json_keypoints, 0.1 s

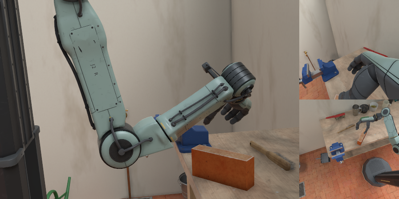R 464 257 204, -39 55 -74, 79 61 3, 72, tips 19 11 149, 27 102 150, 5 102 150, -16 103 145. Camera 179 -875 524, 6 97 -21, 100 -8 -6
{"arm": {"points": [510.6, 191.1, 292.6, 427.0, 228.6, 202.4, 500.2, 284.8, 205.1], "thumb": [19.5, 10.7, 148.8], "index": [27.1, 102.4, 149.8], "middle": [5.3, 102.0, 149.9], "ring": [-16.1, 102.5, 145.4]}}

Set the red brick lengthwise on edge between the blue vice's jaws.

{"arm": {"points": [508.4, 175.5, 265.1, 426.3, 199.8, 169.2, 495.2, 261.0, 170.0], "thumb": [19.6, 10.2, 148.9], "index": [27.1, 101.8, 149.2], "middle": [5.2, 101.3, 149.8], "ring": [-16.1, 102.0, 145.4]}}
